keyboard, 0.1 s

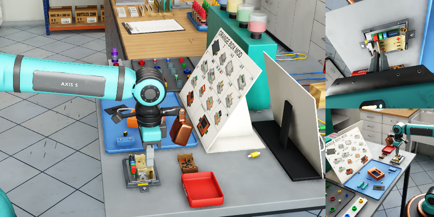R -31 697 1061, 0 100 0, -17 0 99, 6. Camera 756, 0 45 89, 100 -1 0

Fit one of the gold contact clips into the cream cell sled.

> f1 x6
